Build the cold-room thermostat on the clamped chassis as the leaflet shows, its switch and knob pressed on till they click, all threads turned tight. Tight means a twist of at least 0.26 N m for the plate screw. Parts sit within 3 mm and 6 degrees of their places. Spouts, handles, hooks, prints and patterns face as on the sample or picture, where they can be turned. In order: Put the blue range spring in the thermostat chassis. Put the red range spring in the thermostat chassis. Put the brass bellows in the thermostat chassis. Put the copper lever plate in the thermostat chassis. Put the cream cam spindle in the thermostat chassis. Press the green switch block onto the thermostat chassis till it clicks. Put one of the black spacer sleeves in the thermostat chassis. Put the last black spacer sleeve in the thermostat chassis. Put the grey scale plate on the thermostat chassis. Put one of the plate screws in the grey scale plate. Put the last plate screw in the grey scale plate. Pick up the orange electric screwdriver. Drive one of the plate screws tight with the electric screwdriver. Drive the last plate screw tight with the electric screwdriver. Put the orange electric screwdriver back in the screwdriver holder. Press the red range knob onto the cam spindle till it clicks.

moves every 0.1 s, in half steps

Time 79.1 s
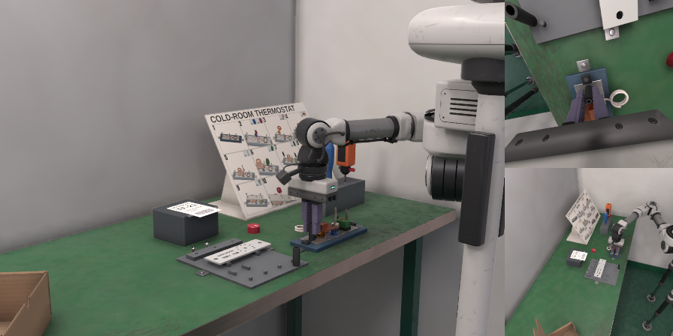C512 R531608586500600501428500570015e619549607

R500502500500500500510
R500502500500500500509
hold
hold
hold
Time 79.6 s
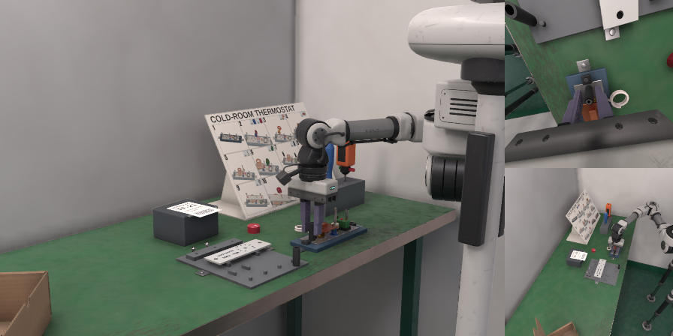C512 R531608586500600501428500570024e619549607

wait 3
R500486500
R500472500
R499456498
R499452493499500498503
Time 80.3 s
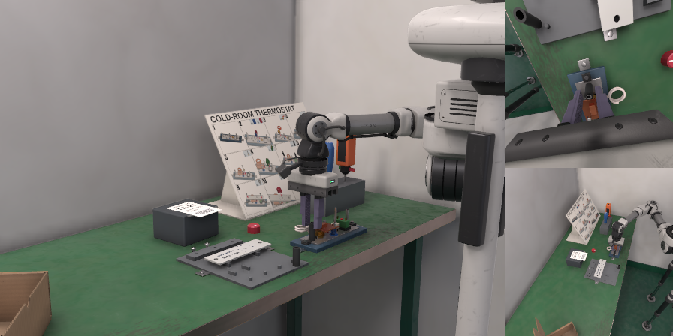C512 R531603586500600501428500570024e619547607

R491462474e483484504
R482482450e464492509
R472496422
R467498406
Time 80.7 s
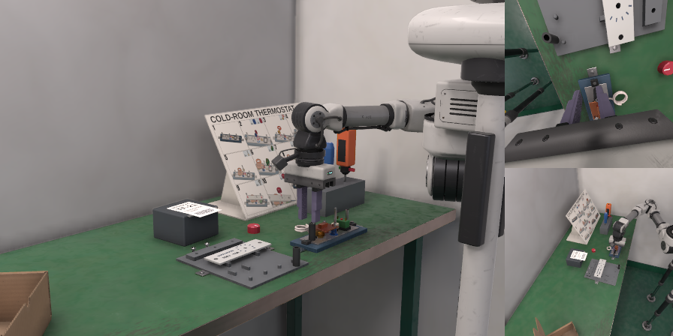C512 R528598577500600500428500570027e613544609

R465498397
R465500400
R470506416
R478510435
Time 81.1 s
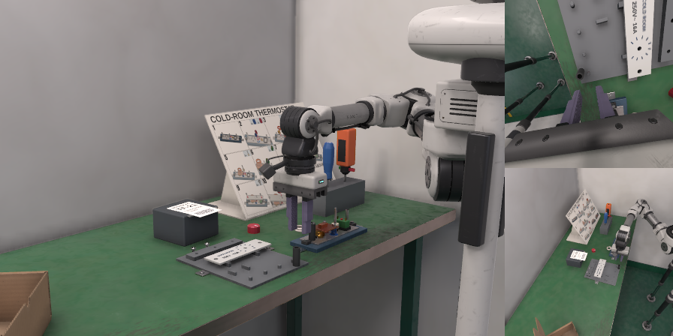C512 R521598557500600500428500570027e594539610

R487516462
R493520482
hold
R500506500
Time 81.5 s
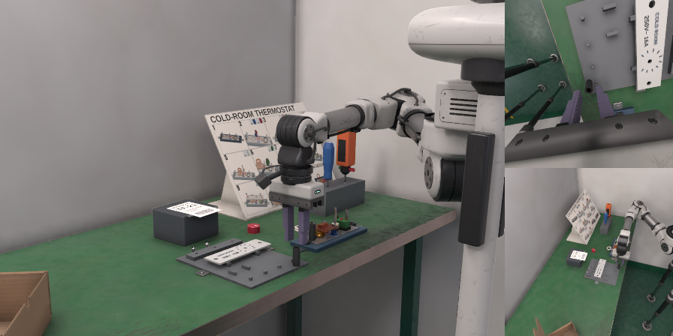C512 R519602552500600500428500570027e588540610

hold
hold
hold
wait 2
R500508500
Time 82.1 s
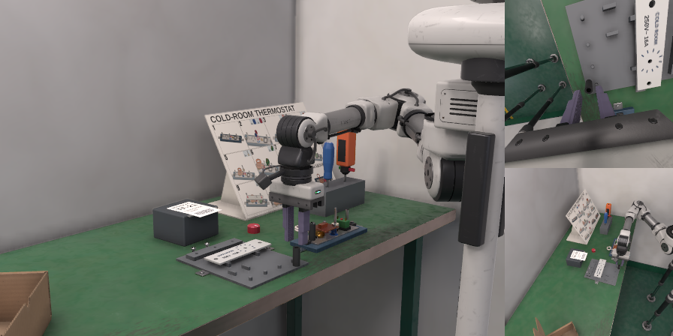C512 R519602552500600500428500570027e588540610

R500520500
R502530499
R502534499
R500530500
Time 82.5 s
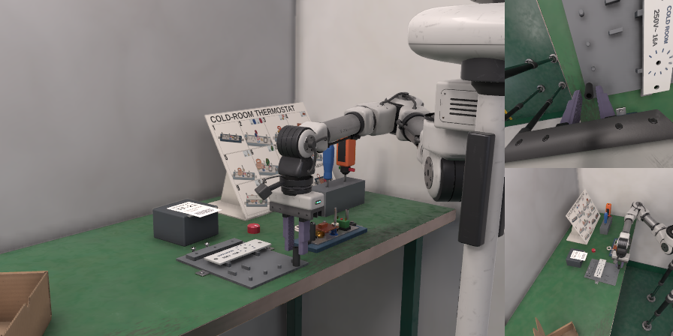C512 R519608552500600500428500570027e588542611

R500524500
hold
R500504500
hold
R500500500500500500483
hold
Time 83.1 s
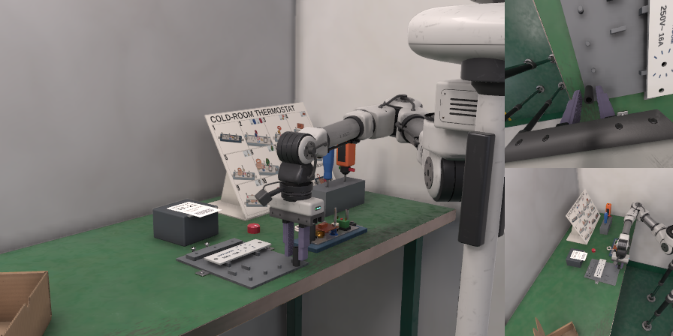C512 R519610552500600500428500570027e588544611

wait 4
R500500500500500500494
hold
hold
R500488500
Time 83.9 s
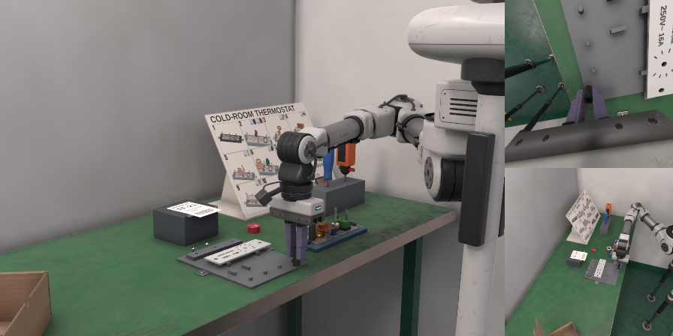C512 R519610552500600500428500570015e588544611

R498474501
R502458506
R509450514
R523458535
